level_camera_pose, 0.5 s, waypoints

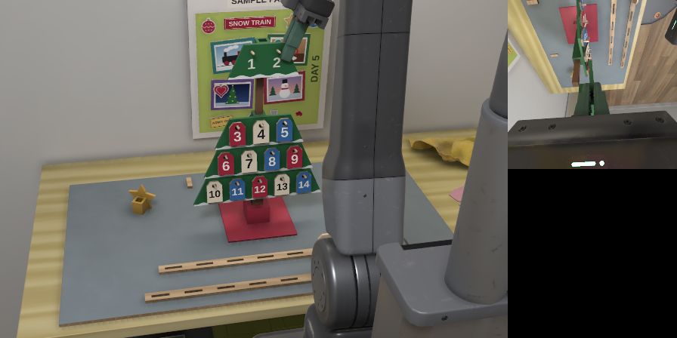R 65 436 1097, -37 93 -7, 20 0 -98, 5. Base. Camera 838, 1 53 85, 100 -1 0
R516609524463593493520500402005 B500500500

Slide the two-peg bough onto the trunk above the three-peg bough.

R515612530463593493520500402000
